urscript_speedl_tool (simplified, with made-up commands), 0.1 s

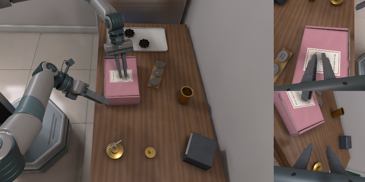R -92 798 445, 74 68 -2, 60 -67 -44, 45. L -14 858 634, 17 87 -47, -94 0 -33, 16. Base. Camera 949, 5 85 53, 100 -6 0

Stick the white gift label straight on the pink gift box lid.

right: speedl(in_tool([-0.164, 0.142, -0.026, 0.19, -0.10, 0.68]), a=5)
right: rq_move(160)
left: speedl(in_tool([0.000, 0.000, 0.000, 0.00, 0.00, 0.00]), a=5)
left: rq_move(222)
set_base([0.000, 0.000, 0.00])
